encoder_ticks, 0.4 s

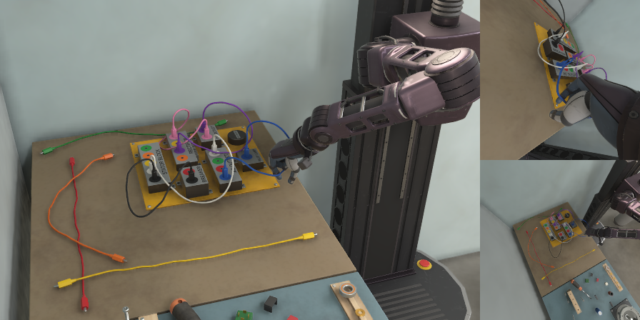R joints 111 -1 115 141 -113 -23 23, 137 -406 61, -11 12 -99, -77 -64 1, 8, tips 12 25 104, 13 54 105, 6 37 61, -8 34 55, -18 33 49. Torso joints 569. Base. Camera 1167 -810 829, -80 23 -55, 29 96 -1
3316,2035,3354,3649,767,1783,2308,8,12,25,104,13,54,105,6,37,61,-8,34,55,-18,33,49,569,0,0,2048

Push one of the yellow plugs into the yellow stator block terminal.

3316,2028,3344,3650,757,1774,2312,9,12,23,104,13,55,105,6,36,63,-8,34,56,-18,33,49,569,0,0,2048
